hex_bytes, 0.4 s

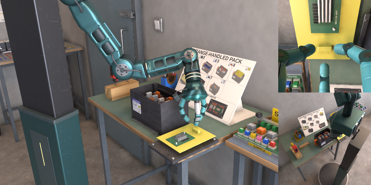R 184 532 1082, 0 100 1, -7 -1 100, 38, tips 0 -27 153, 24 14 153, -23 14 153. Base. Camera 630, -2 35 94, 100 7 0

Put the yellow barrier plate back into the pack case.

80280887280E7FD801BE5800800800800800800800800800800800800
